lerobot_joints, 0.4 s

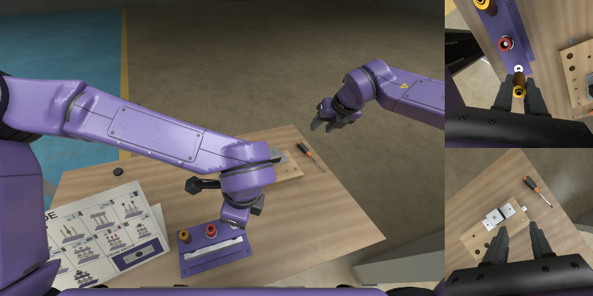R joints 146 58 39 106 77 83 23, 546 -331 313, 34 -6 -94, -17 -98 0, 38. L joints 126 15 82 123 96 88 148, 265 -33 286, 0 0 -100, 95 -30 0, 23. Torso joints 750. Base. Head 0 50. Camera 127 0 702, 64 0 -77, 0 -100 0
{"right_j1.pos": 145.7, "right_j2.pos": 58.2, "right_j3.pos": 39.5, "right_j4.pos": 105.8, "right_j5.pos": 76.8, "right_j6.pos": 82.7, "right_j7.pos": 23.4, "right_grip.pos": 41, "left_j1.pos": 126.4, "left_j2.pos": 14.7, "left_j3.pos": 82.3, "left_j4.pos": 123.0, "left_j5.pos": 95.9, "left_j6.pos": 87.9, "left_j7.pos": 147.9, "left_grip.pos": 25, "t1.pos": 750.2, "forward.pos": 0.0, "left.pos": 0.0, "turn_left.pos": 0.0, "pan.pos": -0.1, "tilt.pos": 50.0}

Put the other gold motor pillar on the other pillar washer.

{"right_j1.pos": 145.8, "right_j2.pos": 58.2, "right_j3.pos": 39.5, "right_j4.pos": 105.9, "right_j5.pos": 76.8, "right_j6.pos": 82.8, "right_j7.pos": 23.4, "right_grip.pos": 41, "left_j1.pos": 123.8, "left_j2.pos": 13.2, "left_j3.pos": 79.3, "left_j4.pos": 124.5, "left_j5.pos": 92.8, "left_j6.pos": 83.8, "left_j7.pos": 151.6, "left_grip.pos": 0, "t1.pos": 750.2, "forward.pos": 0.0, "left.pos": 0.0, "turn_left.pos": 0.0, "pan.pos": -0.1, "tilt.pos": 50.0}
